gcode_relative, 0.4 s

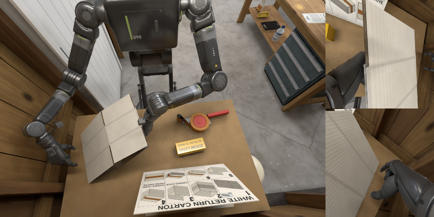R 512 -417 85, -4 21 -98, 94 34 3, 50, tips 15 2 124, 15 91 125, 6 44 74, -10 40 66, -22 39 59. L 408 -111 141, -20 -84 -51, -66 -27 71, 50, tips 16 -3 124, 15 -91 125, 6 -44 74, -10 -40 66, -22 -39 60. Base. Camera 677 61 874, -46 -2 -89, 5 100 -4

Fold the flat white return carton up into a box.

T1 G91 G1 X0.7 Y-3.3 Z-2.5 A-0.3 B0.2 C-0.2 S50.0
T2 G91 G1 X0.1 Y0.1 Z0.0 A0.0 B0.0 C0.0 S50.2
